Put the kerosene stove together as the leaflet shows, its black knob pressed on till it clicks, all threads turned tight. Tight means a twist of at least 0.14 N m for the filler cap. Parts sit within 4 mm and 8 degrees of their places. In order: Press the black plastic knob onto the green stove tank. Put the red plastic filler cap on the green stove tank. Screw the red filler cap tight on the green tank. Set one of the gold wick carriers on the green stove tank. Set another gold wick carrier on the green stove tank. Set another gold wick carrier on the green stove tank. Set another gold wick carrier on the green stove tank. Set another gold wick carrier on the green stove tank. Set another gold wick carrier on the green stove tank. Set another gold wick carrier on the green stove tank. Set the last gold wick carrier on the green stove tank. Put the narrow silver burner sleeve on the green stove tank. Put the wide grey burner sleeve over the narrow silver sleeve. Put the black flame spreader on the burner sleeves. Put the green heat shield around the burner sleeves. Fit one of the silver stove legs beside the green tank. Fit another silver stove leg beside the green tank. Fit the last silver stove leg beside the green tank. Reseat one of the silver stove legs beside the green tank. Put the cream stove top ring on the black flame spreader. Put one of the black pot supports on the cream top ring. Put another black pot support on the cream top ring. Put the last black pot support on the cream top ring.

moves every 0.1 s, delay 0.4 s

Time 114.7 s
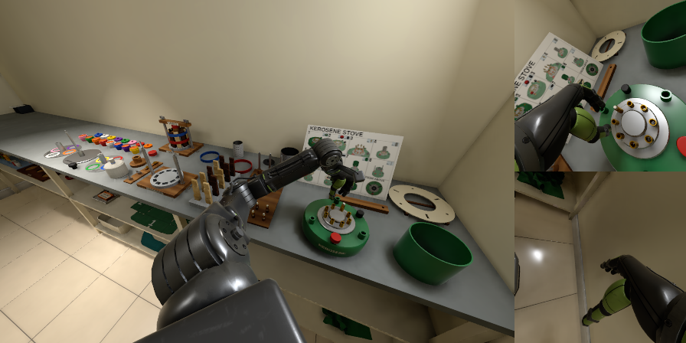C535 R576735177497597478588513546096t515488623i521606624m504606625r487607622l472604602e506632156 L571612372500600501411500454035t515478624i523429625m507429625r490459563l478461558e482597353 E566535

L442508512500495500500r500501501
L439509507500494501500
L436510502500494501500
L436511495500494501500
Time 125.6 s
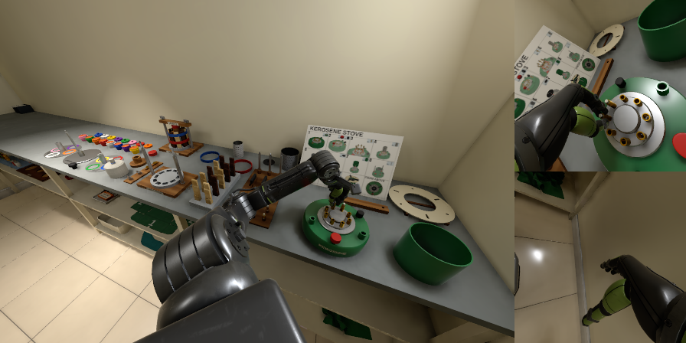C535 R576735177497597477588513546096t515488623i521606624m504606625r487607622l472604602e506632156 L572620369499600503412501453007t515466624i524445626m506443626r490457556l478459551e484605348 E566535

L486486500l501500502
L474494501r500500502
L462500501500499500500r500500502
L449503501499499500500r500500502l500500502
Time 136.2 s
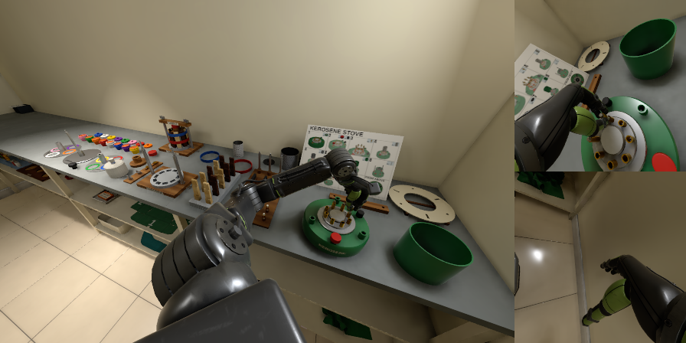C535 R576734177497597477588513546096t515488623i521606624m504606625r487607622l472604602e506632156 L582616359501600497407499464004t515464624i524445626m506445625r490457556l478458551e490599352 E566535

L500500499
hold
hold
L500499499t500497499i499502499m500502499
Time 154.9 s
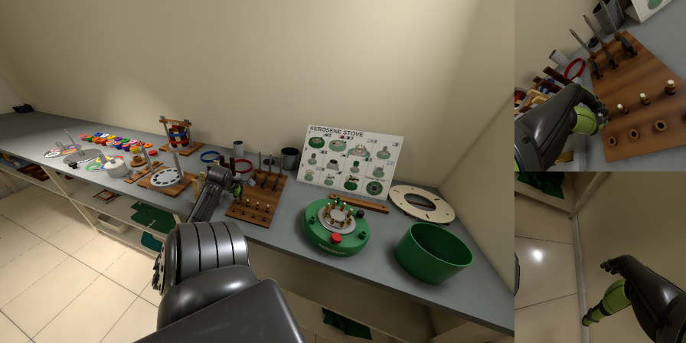C535 R576734177498597478588513546096t515488623i521606624m504606625r487607622l472604602e506632156 L479636393500600501477501403002t516462624i524447625m506443626r490460560l479460555e443625310 E566535

L535470487500510500500
L543466484500512500500
L548463482500513500500t500490497m500507497r500499499l500499499e498473535
L553466480500514500500e490460539
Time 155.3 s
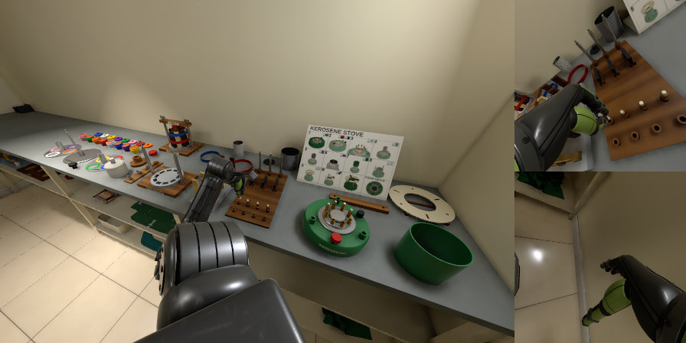C535 R576734177498597478588513546096t515488623i521606624m504606625r487607622l472604602e506632156 L481627392500600501475502403002t516462624i524447625m506443626r490459558l479460553e443622315 E566535

L555474478500515500500t500489496m500508496r500499499e500464537
L559481476500517500500t500488496i498505498r500499499e513471535
L561487476499517500500
L562492476499517499500t499488496
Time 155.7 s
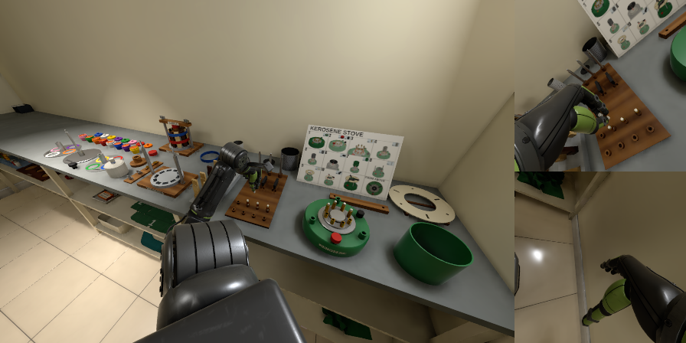C535 R576735177497597477588513546096t515488623i521606624m504606625r487607622l472604602e506632156 L499611384501600502458502409002t516462625i524447625m506443626r490458557l478459552e445615328 E566535

L562496476500517499500e525473527
L557499478500516499500
L551500480500514498500
L546500482500512498500e529486515
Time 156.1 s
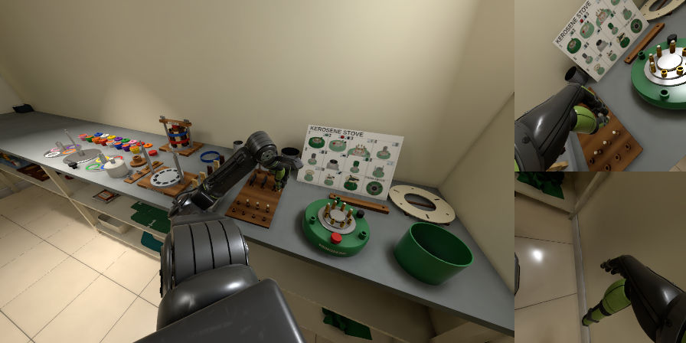C535 R576734177498597477588513546096t515488623i521606624m504606625r487607622l472604602e506632156 L520604375500600501439501420002t516461625i524447625m506443626r490457556l478458551e448600344 E566535

L544501482499512498500e538504508
L545501482499512499500e546517502
L544501482500512499500
L541502483500512499500t499491497i499504499m500507497
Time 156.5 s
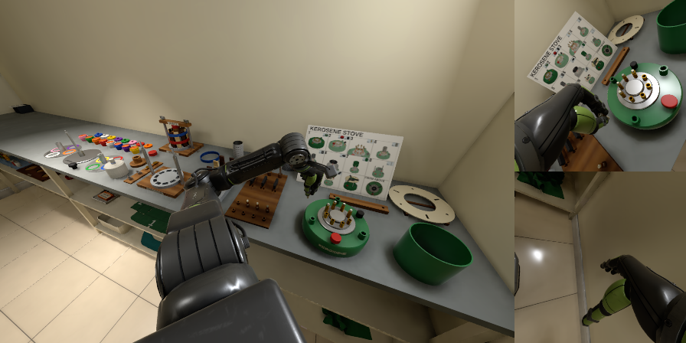C535 R576735177497597477588513546096t515488623i521606624m504606625r487607622l472604602e506632156 L547603364499600501421500439002t516461625i524447625m506443626r490457556l478458551e458587355 E566535

L534503485500510499500t499492497i499503499
L528503487500508499500
L520505491500506499500t499490496i499504498m500508496
L513508494t499490497
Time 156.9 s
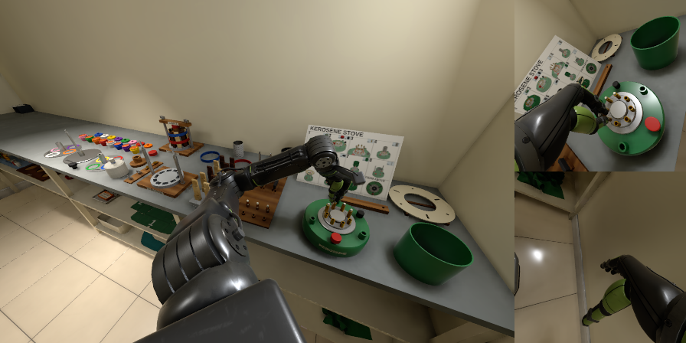C535 R576735177497597477588513546096t515488623i521606624m504606625r487607622l472604602e506632156 L565604357500600500411500454002t516461625i524447625m506443626r490457556l478458551e477591356 E566535

L507512497500502500500
L502515498500501500500i499503499m500507496
L500512499
L499506499
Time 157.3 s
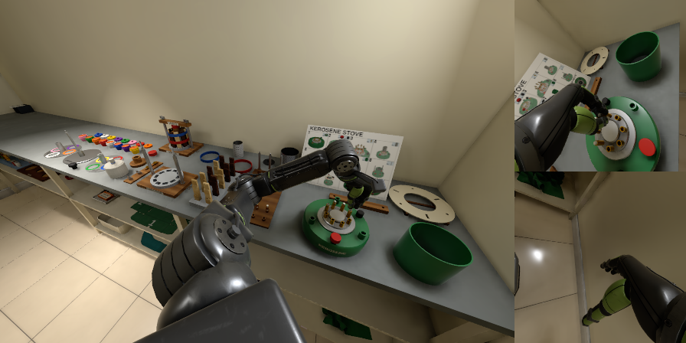C535 R576735177497597477588513546096t515488623i521606624m504606625r487607622l472604602e506632156 L578606352500600500406500466002t515462624i523447625m506443626r490457556l478458551e489594354 E566535

hold
hold
hold
Lt499489497i499504499
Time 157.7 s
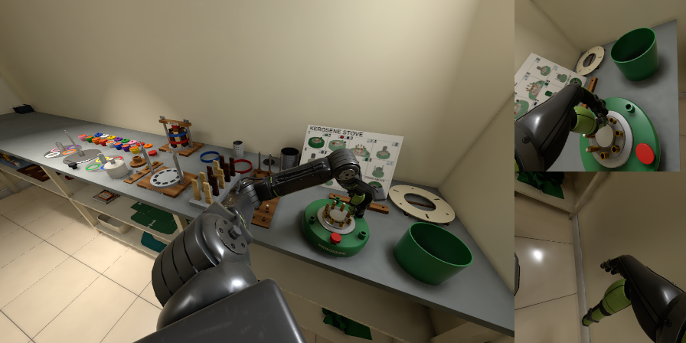C535 R576735177497597478588513546096t515488623i521606624m504606625r487607622l472604602e506632156 L580612351500600500406500467002t515462625i524447625m506443625r490457556l478458551e489597353 E566535

hold
L498499500t499489496
hold
L499499499
hold
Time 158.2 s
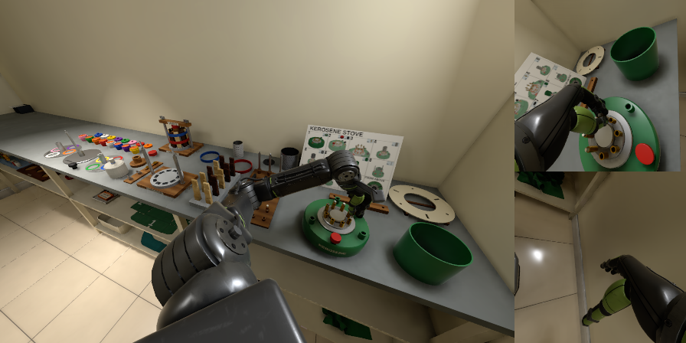C535 R576735177497597477588513546096t515488623i521606624m504606625r487607622l472604602e506632156 L580613351501600500406501467002t515462625i524447625m506443625r490457556l478458551e489597353 E566535

hold
hold
hold
hold
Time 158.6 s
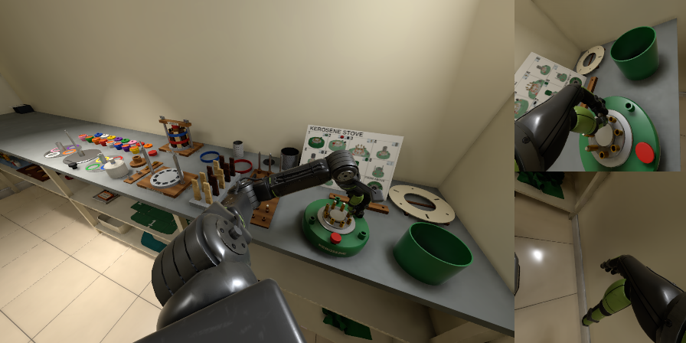C535 R576735177497597477588513546096t515488623i521606624m504606625r487607622l472604602e506632156 L579613351501600500406501467002t515462624i524447626m506443625r490457556l478458551e488597353 E566535

L499503499501500498500
L499506498501500497500
L499508498501500498500
L499510499
L500511499
L500510499
L500507499
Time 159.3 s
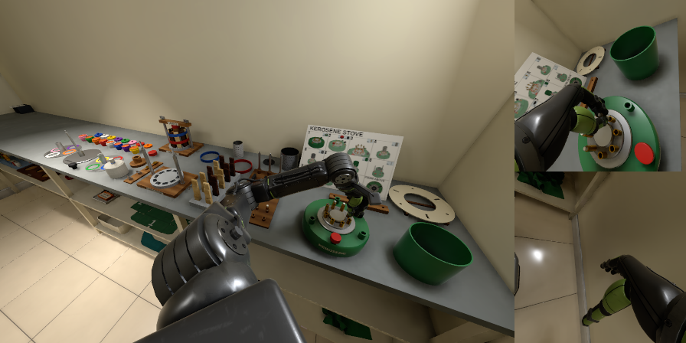C535 R576735177497597478588513546096t515488623i521606624m504606625r487607622l472604602e506632156 L579614351503600501406503467002t515462624i524447626m506443625r490457556l478458551e486598353 E566535

L500504500
hold
hold
L500499499t500491497m500507497
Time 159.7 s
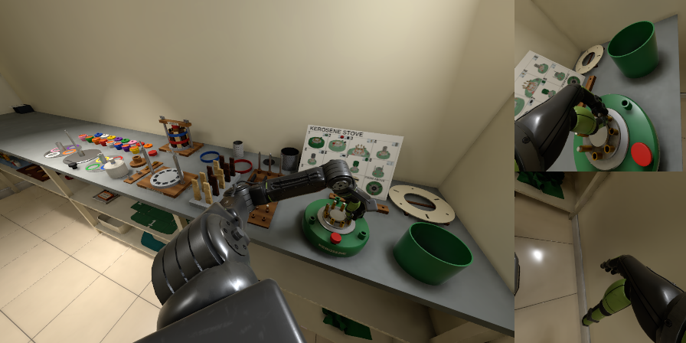C535 R576735177497597478588513546096t515488623i521606624m504606625r487607622l472604602e506632156 L579618350504600501406504467002t515462624i524447626m506443625r490457556l478458551e484600352 E566535

Lt500497499i500501499m500502499
L500498499t500501500i500499500m500499500
Lt500503500i500496500m500497500
L500497499t500505500i500495500m500495500
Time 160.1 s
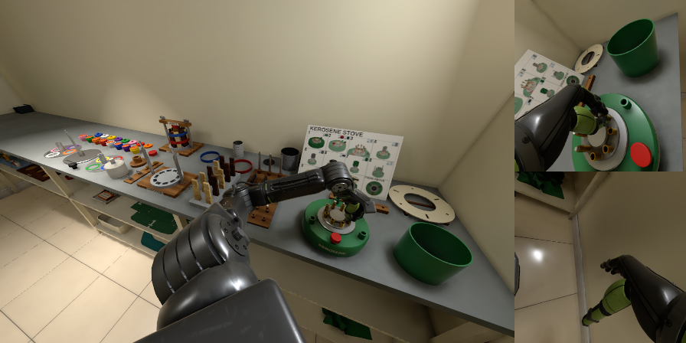C535 R576735177497597478588513546096t515488623i521606624m504606625r487607622l472604602e506632156 L579620351504600501406504467002t515462624i524447626m506443625r490457556l478458551e484600352 E566535

L500496499t500516499i501481499m500484499r500502504l501502502
L500487499t500513500i500484500m500487500r500501504l500501503
L499478500i500490500m500493500r500502507l500502506
L494477502500498500500l500500504
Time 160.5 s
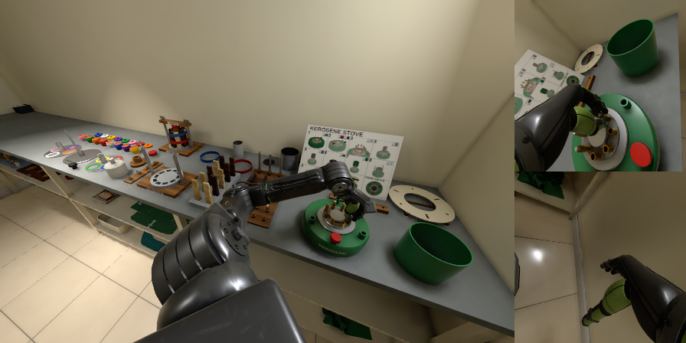C535 R576735177497597478588513546096t515488623i521606624m504606625r487607622l472604602e506632156 L579620350503600501406504467007t515464625i524444625m506440626r490457556l478458551e484600352 E566535

L487480504500496500500m500501500r500500504l500500502
L476484509500494500500m500501500r500500502l500500502
L466489513500491500500r500500502
L455492518500487500500
